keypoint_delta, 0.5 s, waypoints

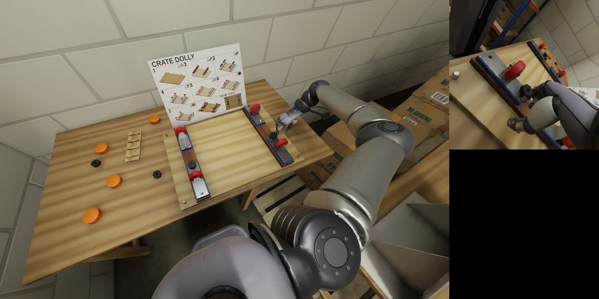R 257 525 432, 0 100 0, -93 0 -38, 24, tips 12 13 104, 12 63 105, 5 37 62, -9 34 55. Base. Head -23 57. Camera 594, 0 84 54, 100 0 0

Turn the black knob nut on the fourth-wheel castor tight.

R475501471504501501495501497t500500500i501504501m500500500r500500499 B500500500
